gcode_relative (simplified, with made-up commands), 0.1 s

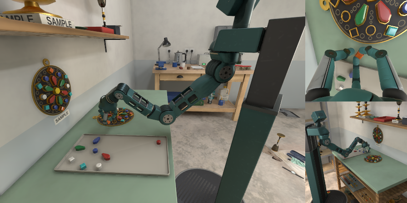R 522 399 56, 29 8 -96, -91 -28 -30, 17, tips 0 -14 150, 15 9 152, -16 9 151. Base. Camera -153 714 478, 63 -66 -40, -72 -69 0

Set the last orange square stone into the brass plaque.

G91 G1 X28.4 Y-5.6 Z0.4 A-0.1 B-0.2 C-1.1 S2.3
